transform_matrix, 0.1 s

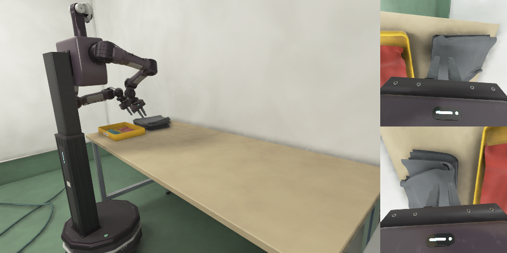R 462 5 124, 46 -8 -89, -87 15 -46, 17. L 496 205 123, 45 -8 -89, 88 -15 46, 17. Base. Camera -637 -1432 455, 73 64 -24, 65 -76 -5
right matrix: -0.169 -0.874 0.456 0.462 -0.986 0.151 -0.075 0.005 -0.003 -0.462 -0.887 0.124; gripper: 0.017
left matrix: 0.168 0.876 0.453 0.496 0.986 -0.149 -0.077 0.205 0.000 0.459 -0.888 0.123; gripper: 0.017
base: 0.000 0.000 0.000

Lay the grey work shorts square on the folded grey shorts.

right matrix: -0.169 -0.909 0.380 0.466 -0.986 0.155 -0.066 0.005 0.001 -0.386 -0.923 0.132; gripper: 0.014
left matrix: 0.169 0.910 0.378 0.500 0.986 -0.156 -0.064 0.203 0.001 0.384 -0.924 0.131; gripper: 0.014
